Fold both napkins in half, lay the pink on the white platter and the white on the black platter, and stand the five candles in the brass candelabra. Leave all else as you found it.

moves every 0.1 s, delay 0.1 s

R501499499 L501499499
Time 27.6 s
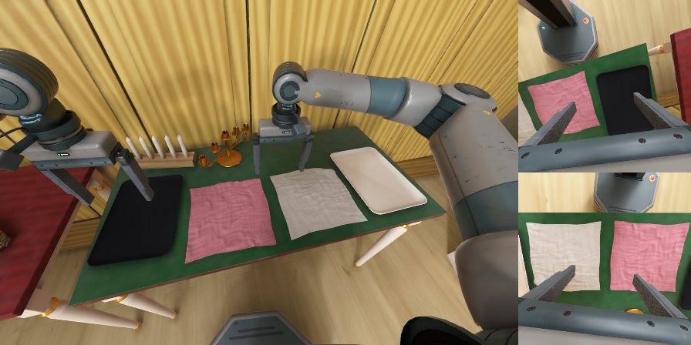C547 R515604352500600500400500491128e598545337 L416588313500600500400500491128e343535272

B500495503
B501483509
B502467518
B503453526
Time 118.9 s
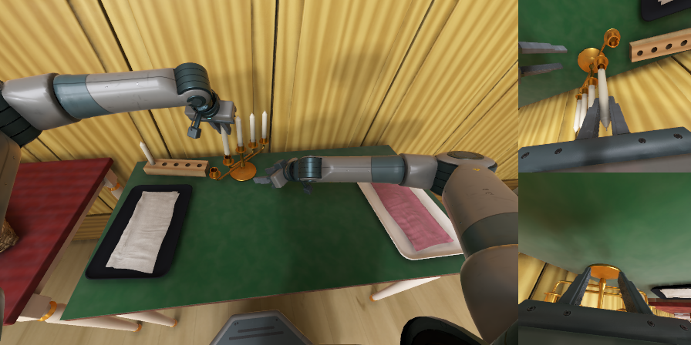C547 R500642381445567550432500427060e616577322 L468595390508582557401500514018e385538318

L499525499
L499526498e502516502
L500528499e502516502
L500522499e503511502
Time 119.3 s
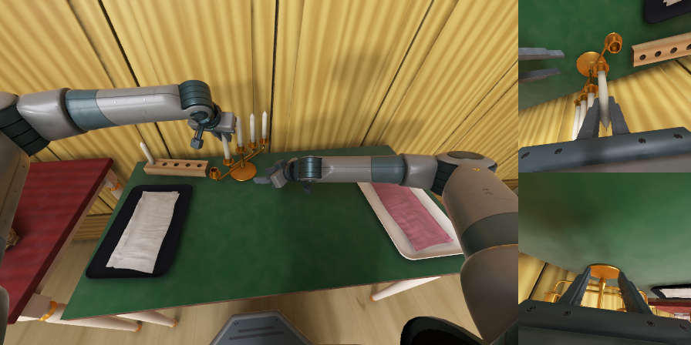C547 R500642381445567551432500427060e616577323 L468603390508582557401500514018e384543319

L499517499
hold
hold
hold
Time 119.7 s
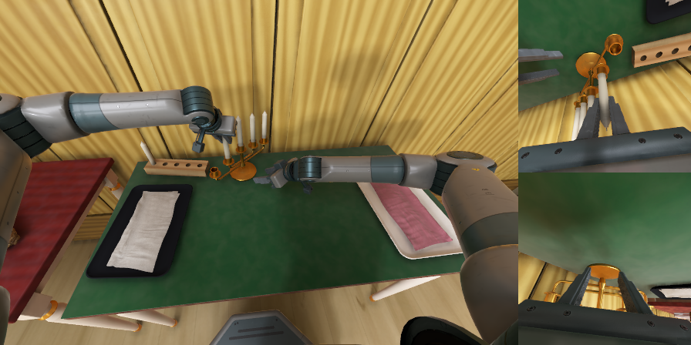C547 R500642382445567551432500427060e615577324 L468603391508581558401500514018e384542319

L499509500
L499502500499500500518
L499500499
L500499500
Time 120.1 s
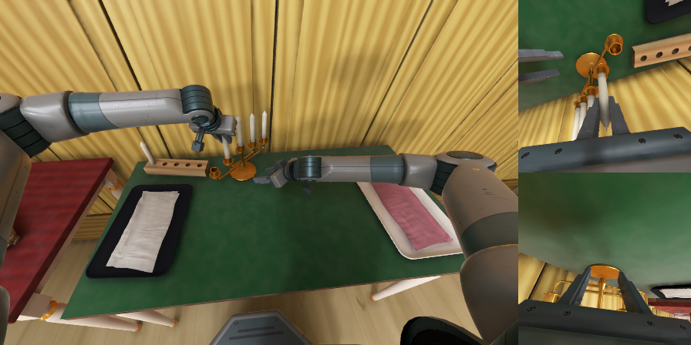C547 R500642382445567550432500427060e616577323 L468604390508582557401500514036e384542318

hold
L500494495
L498488486
L496480476
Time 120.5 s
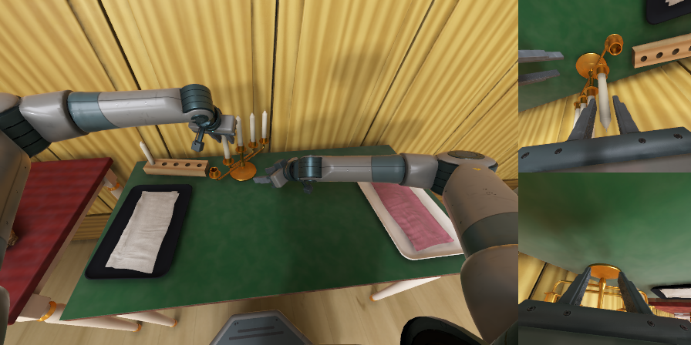C547 R500641381445567550432500427060e616576322 L468603389508582557401500514036e384541318

L494469462
L490463454500499500500e482475486
L476468457499497500500
L459480467499494500500
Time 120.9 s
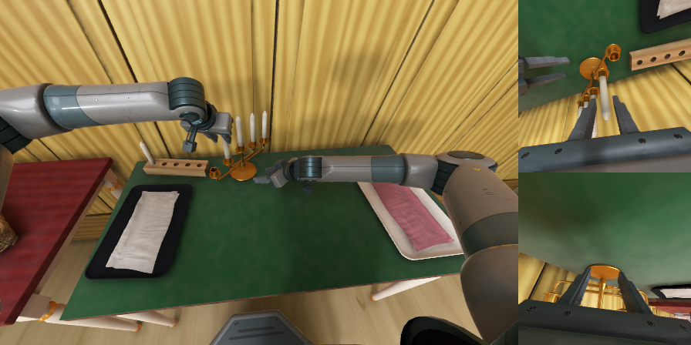C547 R500642381445567550432500427060e616576322 L466594379508581557401500514036e380537315

L443496480499492500500
L434505490499491500500
L430510495499491501500e458508462
L430511496500490501500e461507461
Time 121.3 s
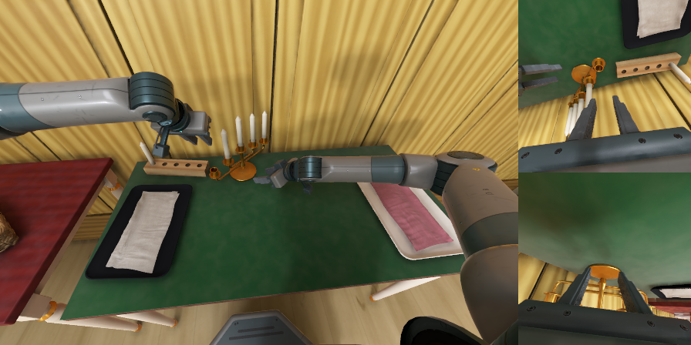C547 R500642381445567550432500427060e616577322 L450590371504582558400500506036e367535305

L431511496500490501500
L431511496500490500500
L431512500500490500500
L432515505500490500500
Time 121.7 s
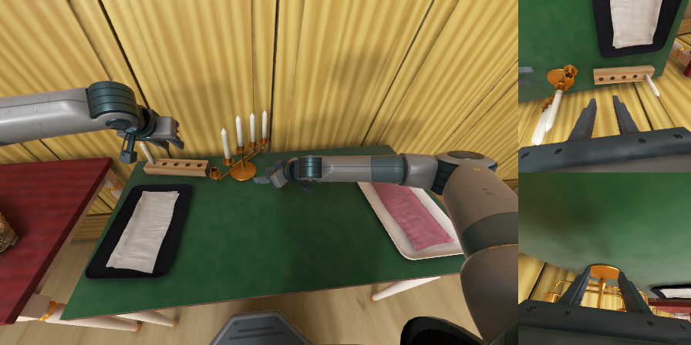C547 R500642381445567550432500427060e616576322 L426594370497582557400500494036e354538290

L436518514500490500500e482510473
L439520522500491501500
L446522531500492501500
L451523538500493501500
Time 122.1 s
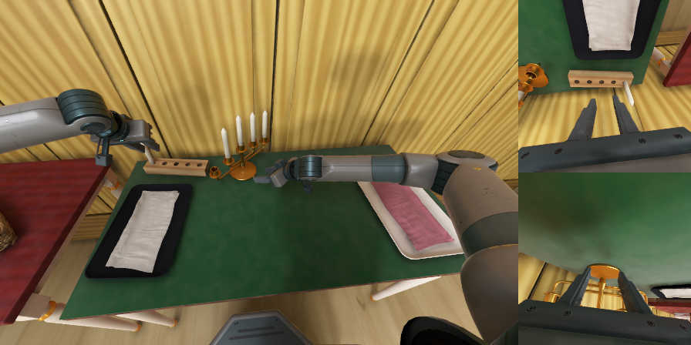C547 R500641381445567550432500427060e616576323 L401600375490582556402500482036e346541279

L456526543501494500500
L460526544501495500500
L467522538501496500500e510508517
L476516530501497501500e511507516
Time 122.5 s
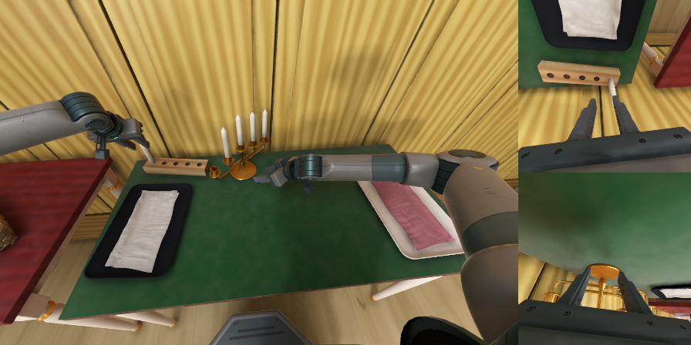C547 R500641381445567550432500427060e616576323 L387608388486582555403500476036e347545281

L487509517e507503511
hold
hold
hold
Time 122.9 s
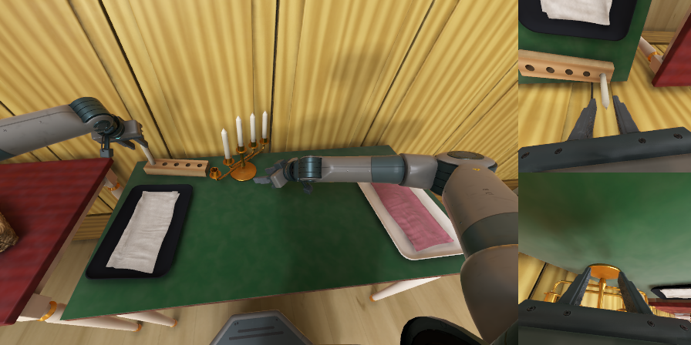C547 R500642381445567550432500427060e616577322 L380614395484582555404500473036e349548284

hold
L500508505
L498516511
L497523515
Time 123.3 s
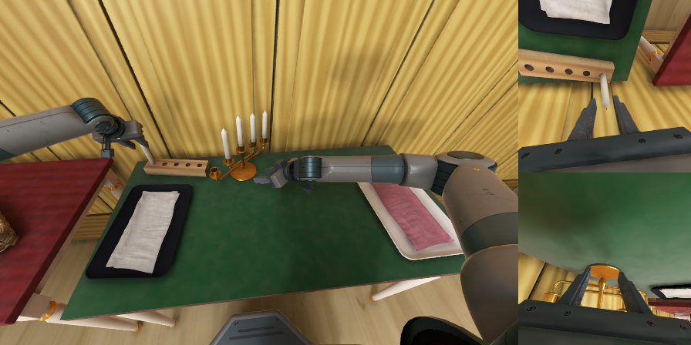C547 R500642381445567550432500427060e616577322 L380617397484582555404500473036e350549286

L497522516
L497521514500500500500
L497520514
L496519512
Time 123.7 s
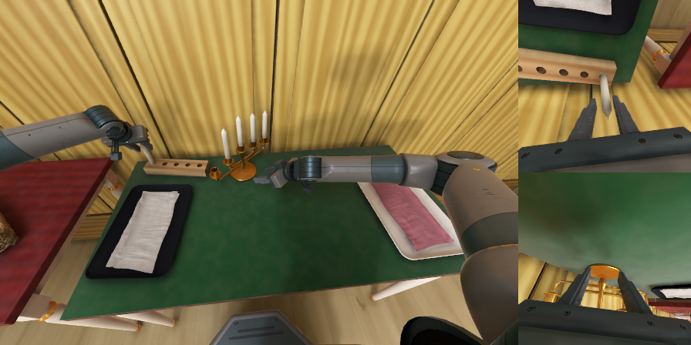C547 R500642381445567550432500427060e616577322 L379624402484582555404500473036e352552289

L497517511
L498511507
hold
hold
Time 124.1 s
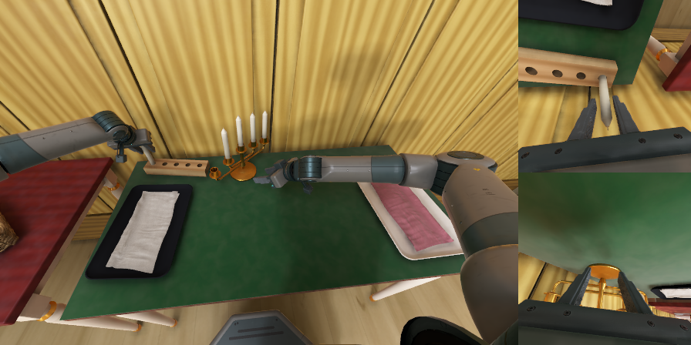C547 R500642381445567550432500427060e616577322 L377630406484582555404500473036e355555292

L501498499500500500473
hold
hold
hold
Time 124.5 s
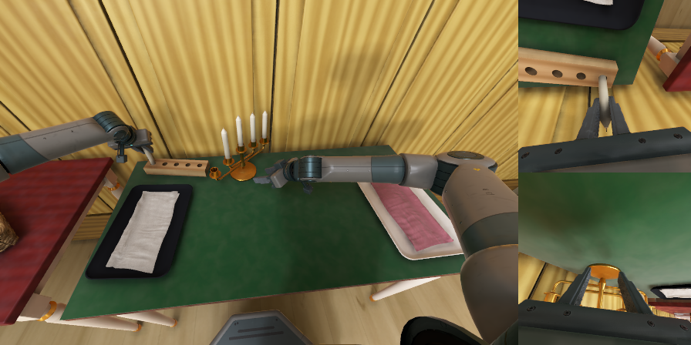C547 R500642381445567550432500427060e616577322 L377630406484582555404500473019e355556292

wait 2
L501483499
L502467499e499483500
L506449497
L513444493500501500500
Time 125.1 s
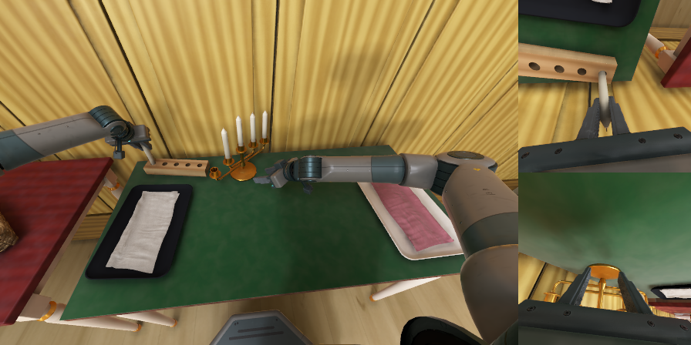C547 R500642381445567550432500427060e616576322 L378623406484582555404500473019e355553291

L529451486500504500500
L544463479500506500500
L556473473500508500500e501487501
L561476472500508500500e505487506
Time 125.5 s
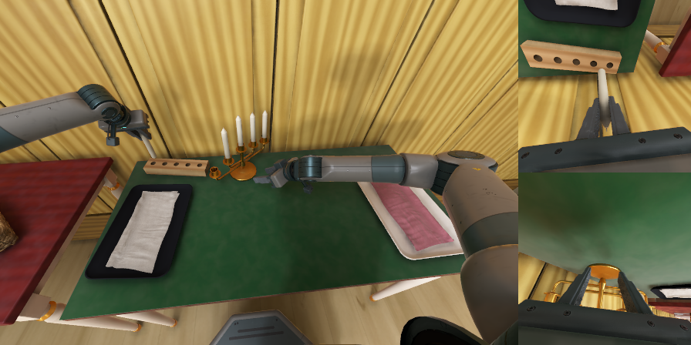C547 R500642381445567550432500427060e616576322 L390607400487582556402500478019e353545290

L562478471500508500500e506487507
L562479471499508500500e509490511
L561478471499508500500e510490512
L561478472499508499500e512488514
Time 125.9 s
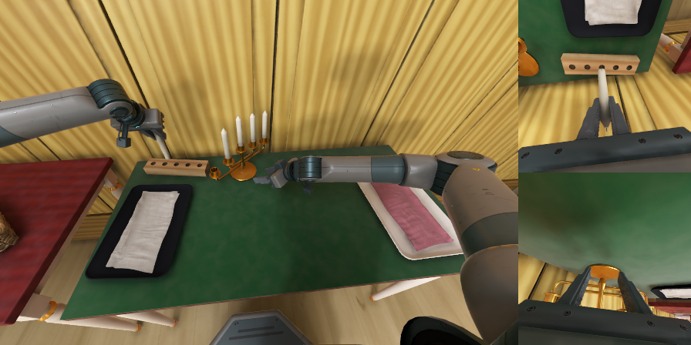C547 R500642381445567550432500427060e616577322 L411600391493582557401499488019e355541292

L562480471500508499500e516488517
L562482471500508500500e518489519
L563486470500509500500e521489521
L563490470500509500500
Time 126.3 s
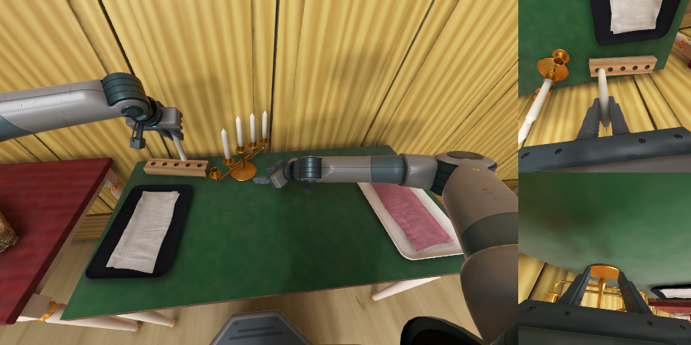C547 R500642381445567550432500427060e616577322 L432593381498582558400500497019e361536298

L563494471499509500500
L560497476499508500500
L546500491500506500500
L530502507500504499500
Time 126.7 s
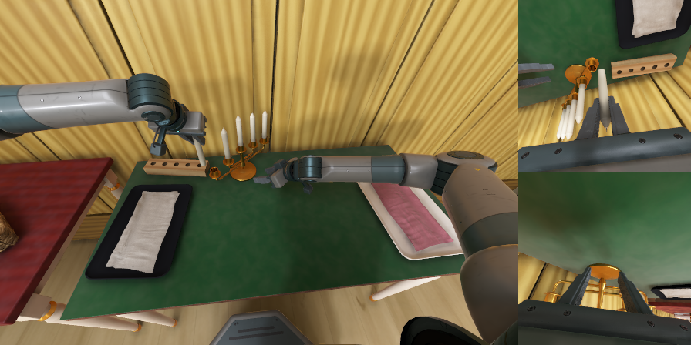C547 R500642381445567550432500427060e616577322 L453592373503582557400499507019e370535307

L514501512
hold
hold
hold
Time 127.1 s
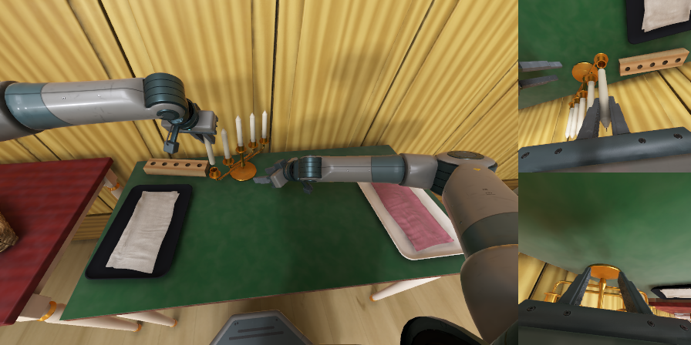C547 R500642381445567550432500427060e616576322 L456593376505582557400500509019e373535309

L500499499
R498500501
R490502509 L500504500
R478504519 L499509499
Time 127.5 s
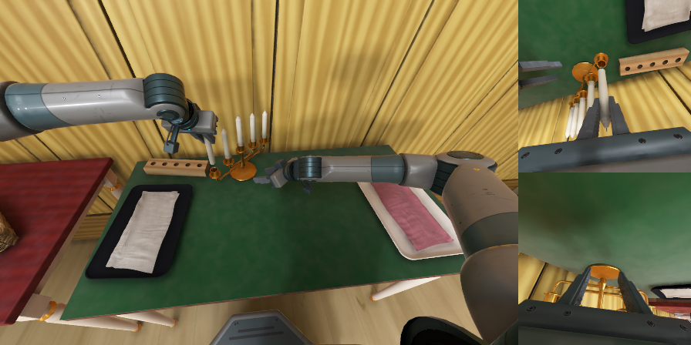C547 R499642382445567550432500427060e615577323 L456593377505582557400500509019e373536310

R465506530 L499516499
R458508537 L498519499e500509501
R460508535 L498518499
R468507529 L499515499
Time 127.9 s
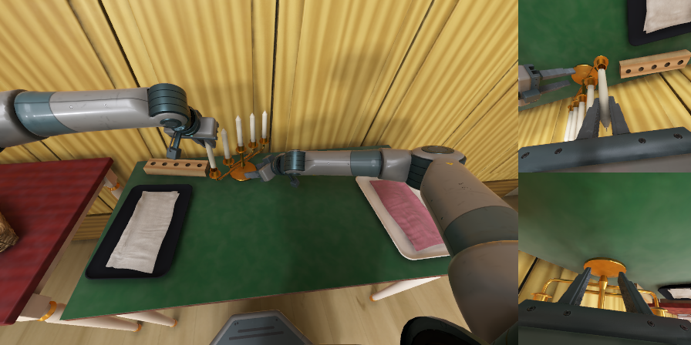C547 R487645393445567550432500426060e601578330 L456599377505582557400500509019e373539310

R481512517 L500511498
R492517507 L500511498
R498517501 L501514498
R501512499 L501520499
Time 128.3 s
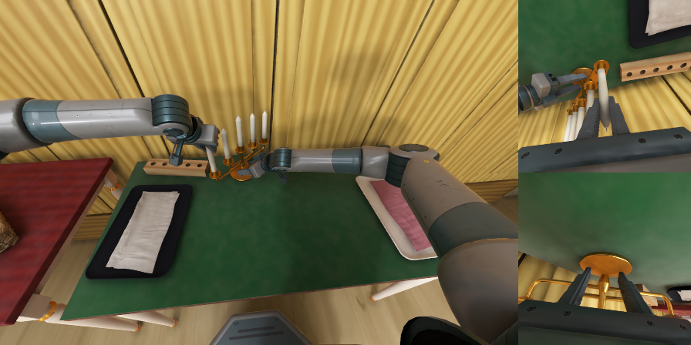C547 R481649398445566550432499426060e594580333 L456603377505581558400500508019e372542310

L501526499499500500500
L500528500
L500521500
hold
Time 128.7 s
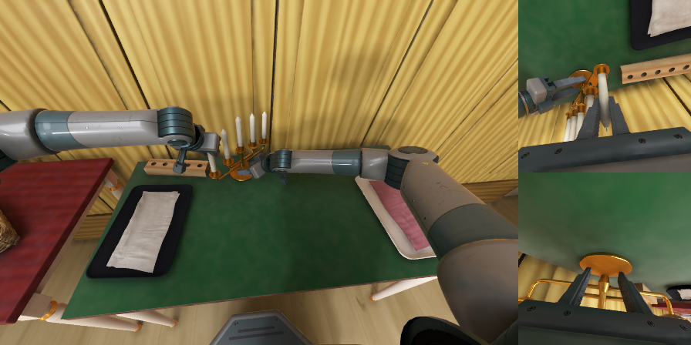C547 R481649399444565551432499427060e594581333 L456608378504581559400499508019e373545311

hold
hold
L501509500
L501502500498500500517
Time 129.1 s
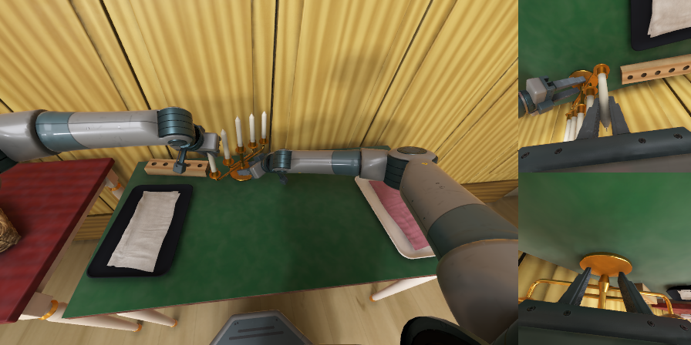C546 R481649400444565551432500426060e594581334 L455608378505581559400500508019e372546312

R501513499 L501501500
hold
L500495499
R502511499 L499496497
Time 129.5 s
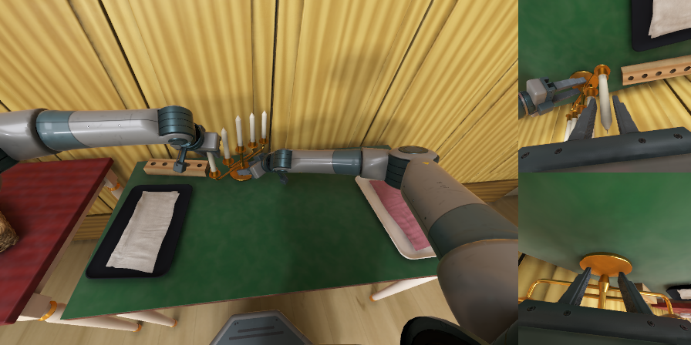C547 R481648399444565551432499426060e594581333 L456608377505582557400500508036e373545311

R502502499 L499489488e497489497
R504492497 L498480476
R513487488 L497468462
R524483477 L496460451500500500518
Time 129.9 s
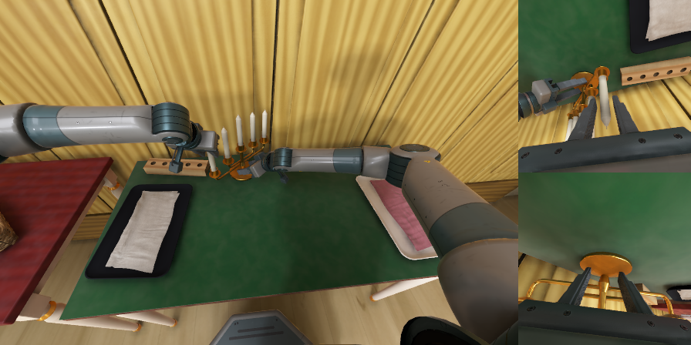C547 R483646397445567550432499427060e596578332 L455602370505582557400500508036e371540308

R535485466 L496459443
R540490461 L496464440500500500528e488475486
R542494460 L496473446
R540495462 L496481456
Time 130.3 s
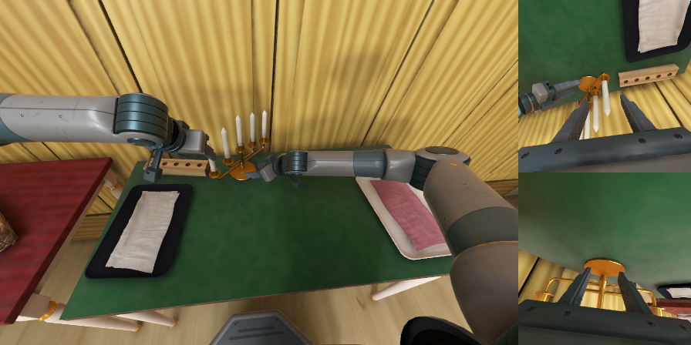C547 R495643386446567551432500427060e610578325 L454590351505581558400500508069e366532303

R534497467 L497490472
R525497475
R515498486
L500500499
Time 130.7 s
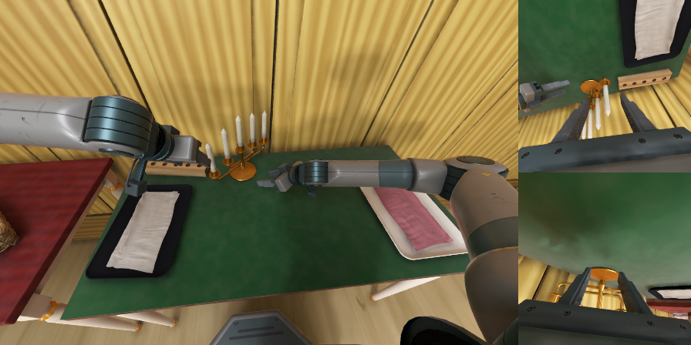C547 R505642376445567551432500427060e621577318 L453588344505582558400500508069e365530302

hold
hold
R500499499
hold
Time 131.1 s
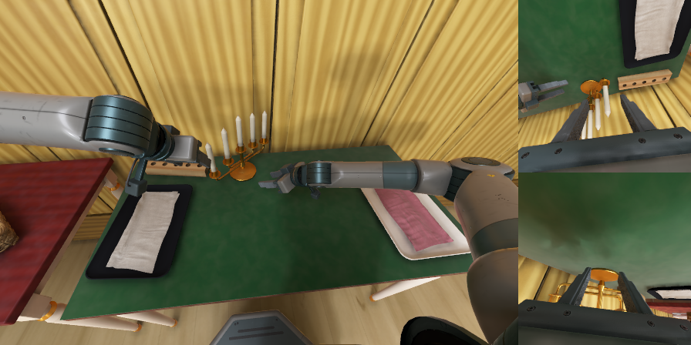C547 R506642376445567550432500427060e622577318 L453588344505582557400500508069e365530302

hold
hold
hold
hold
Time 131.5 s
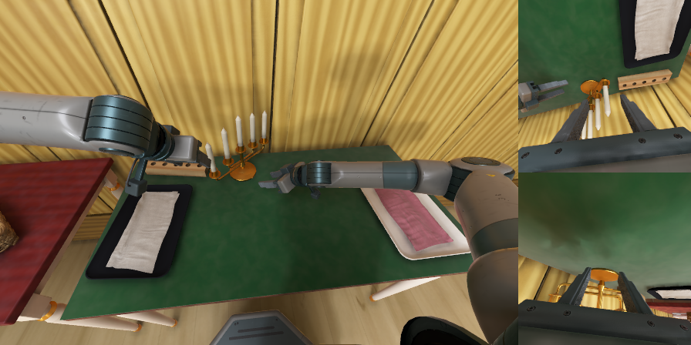C547 R506642376445567550432500427060e622577318 L453588344505582557400500508069e365530302

hold
hold
hold
hold
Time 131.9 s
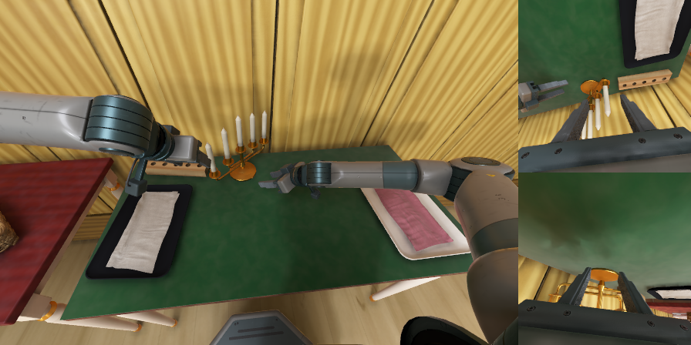C547 R506642376445567550432500427060e622577318 L453588344505582557400500508069e365530302

done
